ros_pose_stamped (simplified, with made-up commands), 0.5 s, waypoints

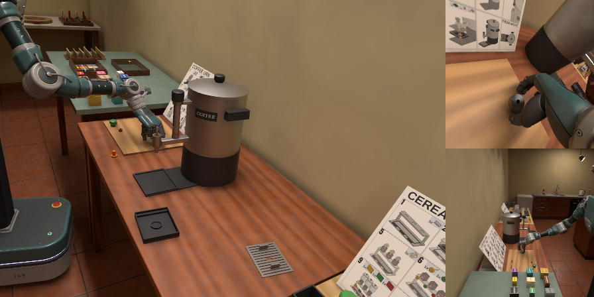R 576 -204 29, 0 0 -100, 76 -65 0, 55, tips 15 12 125, 24 82 125, 6 82 126, -10 40 66, -22 39 60. Base. Camera 448 -1479 656, 29 85 -45, 96 -27 12
pose: {position: {x: 0.5760, y: -0.2037, z: 0.0290}, orientation: {x: -0.908, y: -0.420, z: 0.000, w: 0.001}}
gripper: {position: 0.0555}
thumb: {thumb_x: 0.0146, thumb_y: 0.0117, thumb_z: 0.1248}
index: {index_x: 0.0242, index_y: 0.0821, index_z: 0.1249}
middle: {middle_x: 0.0063, middle_y: 0.0822, middle_z: 0.1256}
ring: {ring_x: -0.0097, ring_y: 0.0404, ring_z: 0.0658}
little: {little_x: -0.0217, little_y: 0.0388, little_z: 0.0599}
base: {forward: 0.0000, left: 0.0000, turn_left: 0.000}

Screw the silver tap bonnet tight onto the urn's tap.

pose: {position: {x: 0.5759, y: -0.2041, z: 0.0262}, orientation: {x: -0.908, y: -0.420, z: 0.000, w: 0.000}}
gripper: {position: 0.0349}
thumb: {thumb_x: 0.0146, thumb_y: 0.0225, thumb_z: 0.1243}
index: {index_x: 0.0242, index_y: 0.0702, index_z: 0.1255}
middle: {middle_x: 0.0063, middle_y: 0.0698, middle_z: 0.1251}
ring: {ring_x: -0.0098, ring_y: 0.0402, ring_z: 0.0650}
little: {little_x: -0.0215, little_y: 0.0388, little_z: 0.0600}
